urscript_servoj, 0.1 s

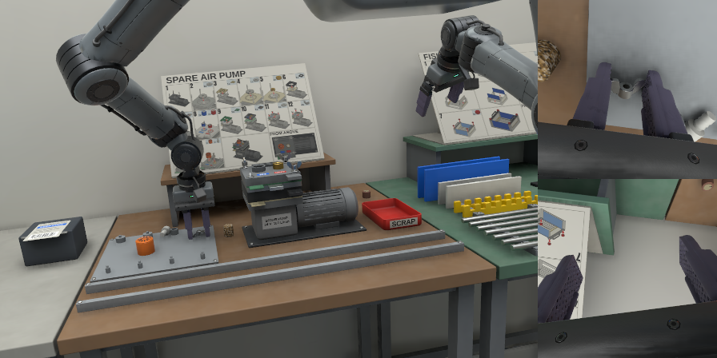R joints -19 2 5 138 -2 -82 -15, 416 -288 1135, 60 -8 -79, -17 96 -23, 94. L joints 26 52 -57 83 -54 -31 98, 412 363 879, 11 0 -99, 1 100 0, 32. Torso joints 642. Base. Camera -669 340 1268, 96 -15 -24, -17 -98 -9
servoj([-0.3302, 0.0329, 0.0838, 2.4013, -0.0420, -1.4229, -0.2582]) # right
rq_move(0) # right
servoj([0.4576, 0.9089, -0.9998, 1.4568, -0.9440, -0.5486, 1.7141]) # left
rq_move(168) # left
set_torso([0.642])
set_base([0.000, 0.000, 0.0000])

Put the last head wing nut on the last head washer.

servoj([-0.3304, 0.0340, 0.0827, 2.4012, -0.0417, -1.4226, -0.2568]) # right
servoj([0.4563, 0.9272, -0.9835, 1.4877, -0.9695, -0.5398, 1.7433]) # left
rq_move(183) # left
set_base([0.000, 0.000, -0.0003])
